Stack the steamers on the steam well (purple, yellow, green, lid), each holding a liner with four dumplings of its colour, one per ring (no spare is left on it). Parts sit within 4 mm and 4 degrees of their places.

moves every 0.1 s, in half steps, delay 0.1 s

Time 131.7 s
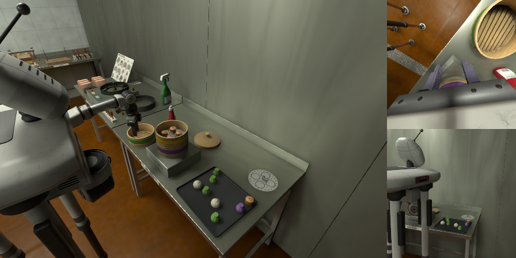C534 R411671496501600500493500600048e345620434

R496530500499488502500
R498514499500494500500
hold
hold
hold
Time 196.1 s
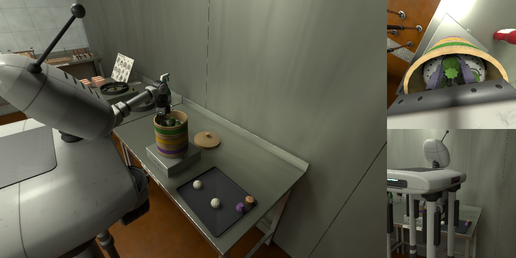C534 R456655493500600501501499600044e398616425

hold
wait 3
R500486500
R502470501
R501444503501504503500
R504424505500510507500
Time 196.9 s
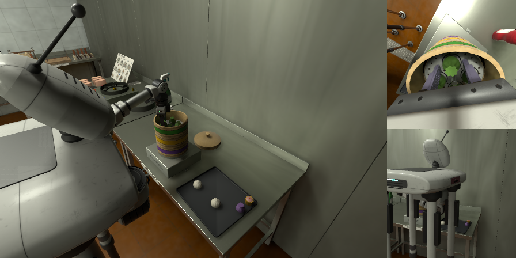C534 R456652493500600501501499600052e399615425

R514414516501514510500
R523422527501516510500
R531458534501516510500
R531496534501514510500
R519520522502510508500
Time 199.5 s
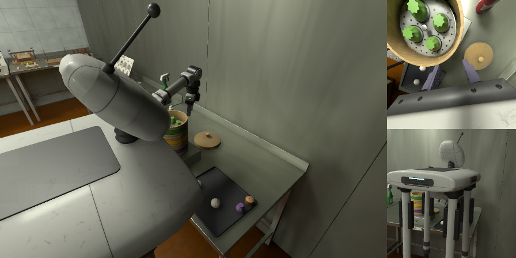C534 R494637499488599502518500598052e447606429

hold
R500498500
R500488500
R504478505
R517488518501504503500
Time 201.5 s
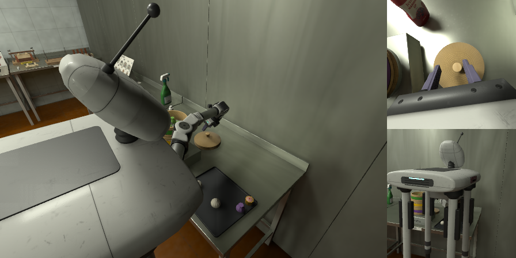C534 R522687533465585540574499567052e485631440

R502516504
hold
hold
hold
R500510500
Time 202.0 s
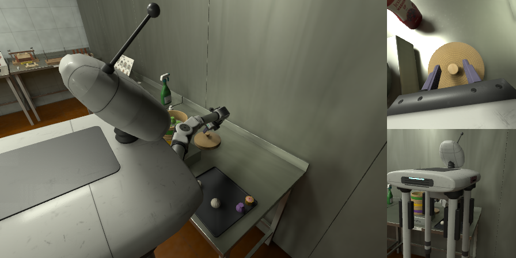C534 R523692534465583544578499563052e485633440

R499520502
R499528502
R500528500
R500526500
R500524500
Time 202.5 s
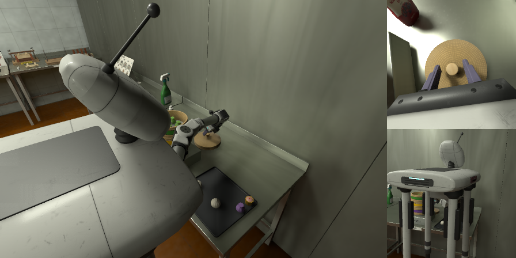C534 R523698534466583544578499563052e485636440

R500518500
R502512501
hold
hold
hold
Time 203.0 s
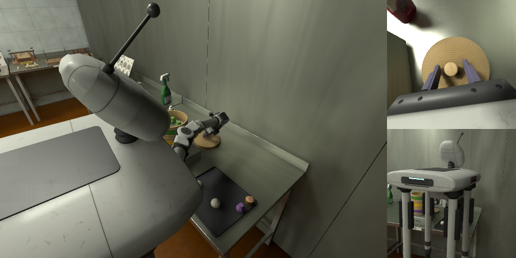C534 R523701535466583544578499563052e486638440

R500500500500500500460
R500500500500500500460
R500500500500500500460
R500500500500500500460
R500500500500500500466
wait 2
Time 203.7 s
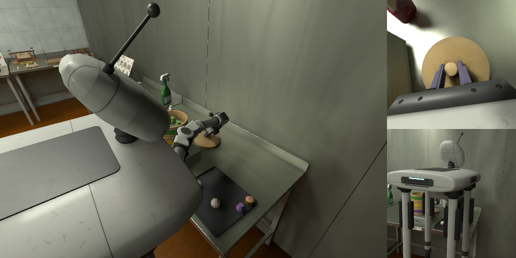C534 R523701535466583544578499563028e486638440

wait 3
Re494506501
hold
Re490526501
hold
hold
R500490500
R500476500
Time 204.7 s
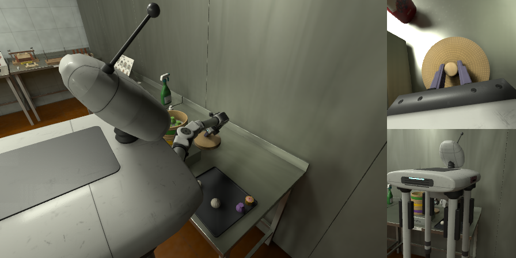C534 R523701535466583544578499563028e486639440

R498448499
R498424499
R494404498e485496502
R492394497e485494502
R485394498500498500500e485470498
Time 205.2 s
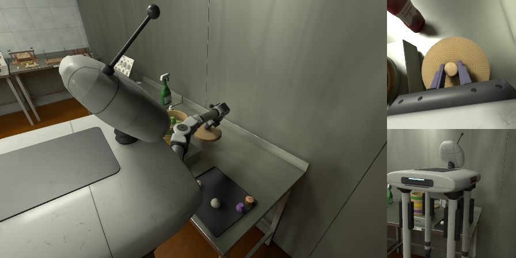C534 R523686534466583544578499562028e484634440

R484388495
R478392491
R478392491
R474394488
R469396485
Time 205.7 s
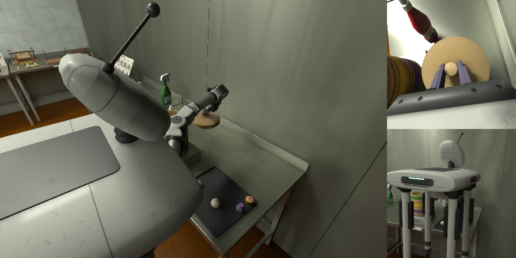C534 R517654532466583544578499563028e480622439

R466396483
R464398482
R459400479
R453404473e471462486
R445410467
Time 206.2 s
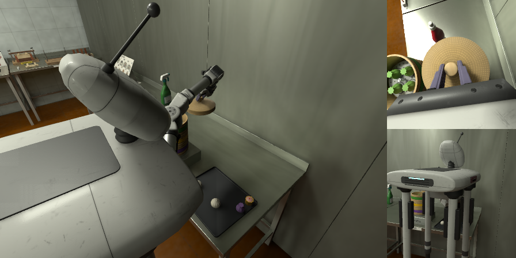C534 R508627527466583544578499563028e474608435

R439418462
R432428454
R427438447
R424452440e416492475
R420462435e415514482
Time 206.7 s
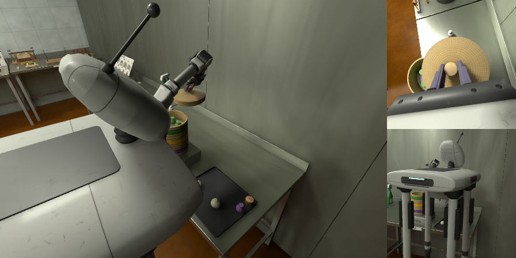C534 R492608517465583545578499563028e458598429

R418478432e410526481
R419492430e405516466
R427522435e403510455
R441554444e407506446
R462578462e426510453
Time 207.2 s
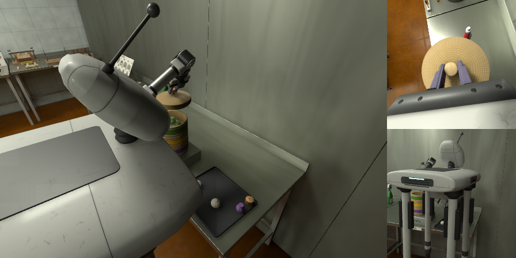C534 R470606497465582545578499563028e433602421

R481584481e451506465
R494568494e472506480
R499544497
R501522498
hold
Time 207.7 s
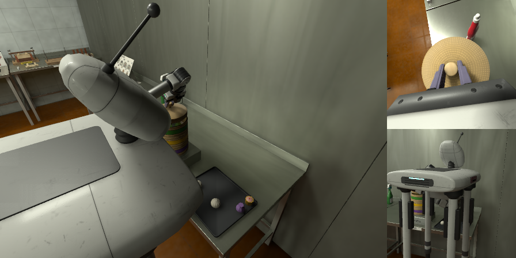C534 R466623493465583544578499563028e421604412

hold
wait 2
R499506502
R499514502
R499518502
R499518502
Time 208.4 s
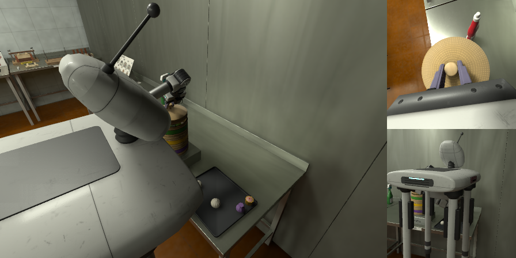C534 R466624494465583544578499563028e420605413

R500518500
R500516500
R500512500
R500508500
hold
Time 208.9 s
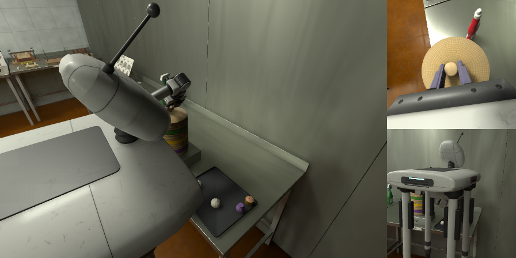C534 R466629494465583544578499563028e419607413

hold
R500502500500502500521
hold
hold
hold
hold
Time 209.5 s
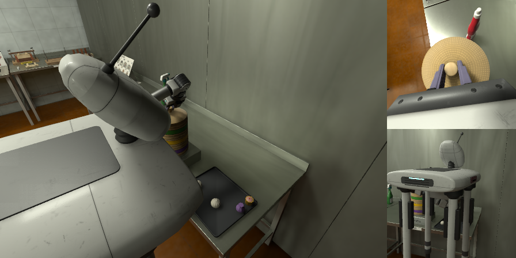C534 R466629494465583544578499563034e419607413

hold
hold
hold
R500488500500500500540
R503476499500500500540
R510464499506500499540
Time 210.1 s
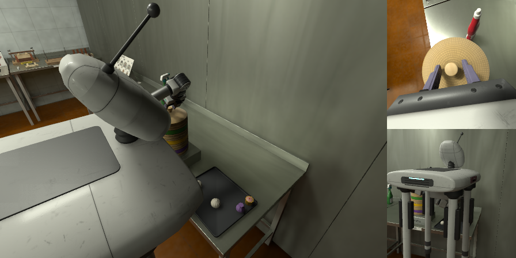C534 R466628494465583544578499563049e419607413

R517460499513500501540
R522464499523500501540
R526470500532500501540
R536474499535498501528
R552474497534500498500e509508513
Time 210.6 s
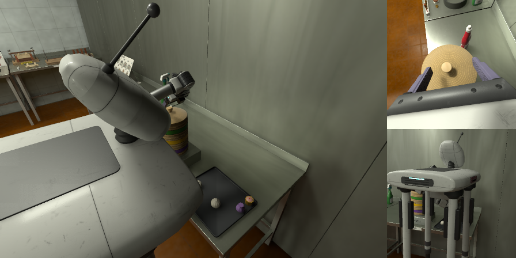C534 R471619493465573559578488561104e419603411

R575478490524500496500e527508529
R591484484511502493500
R597490481496502495500e565492543
R589498478481500497500e576496548
R571506481471500501500e573496542
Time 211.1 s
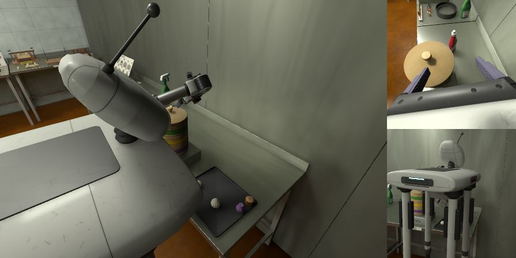C534 R493614490468567567577478559110e428602418

R547510485467502503500e561502534
R527514487469502504500e544502523
R515516491475500503500e530492509
R506510494485500502500e516488501
R501504498
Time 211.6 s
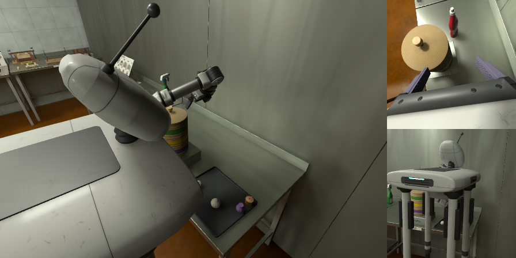C534 R502617486466581549578495562110e443602426

hold
hold
hold
hold
hold
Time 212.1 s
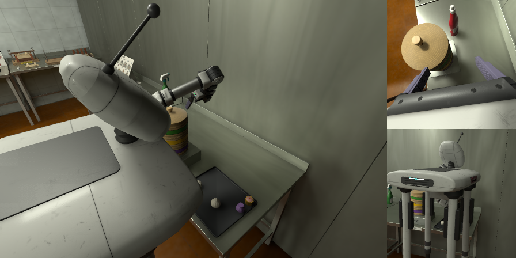C534 R502617486466582547578497562110e444601425

hold
hold
hold
hold
hold
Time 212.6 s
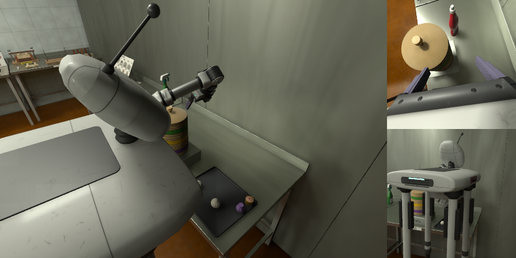C534 R502617486466582547578496562110e443601425

done
